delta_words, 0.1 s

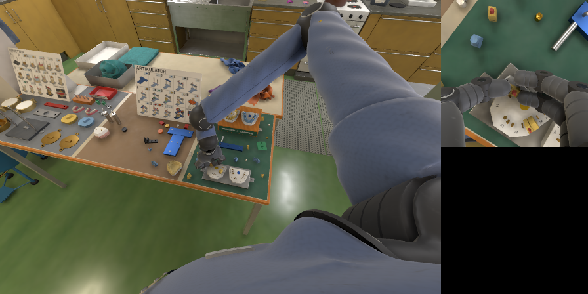R -51 768 488, -1 97 22, 92 -8 39, 6, tips 0 -17 159, 15 8 159, -15 15 161. Base. Head -20 52. Camera 797, 0 79 61, 100 0 0

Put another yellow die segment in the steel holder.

R right 0 close 6t500502499i500500500m500497498 B500500500
